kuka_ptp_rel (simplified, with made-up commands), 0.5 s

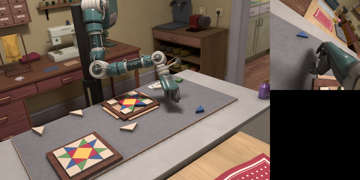R joints 5 24 -2 99 -7 -83 58, 498 -360 53, -1 0 -100, 58 -81 -1, 22, tips 16 21 106, 16 73 108, 6 43 74, -10 40 66, -21 39 60. Torso joints 895. Base. Camera 631 -1502 664, -25 87 -42, 97 23 -9

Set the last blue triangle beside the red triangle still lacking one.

PTP_REL {A1 15.94, A2 3.69, A3 -6.62, A4 -23.13, A5 14.18, A6 18.23, A7 -20.38}
GRIP(22.1)
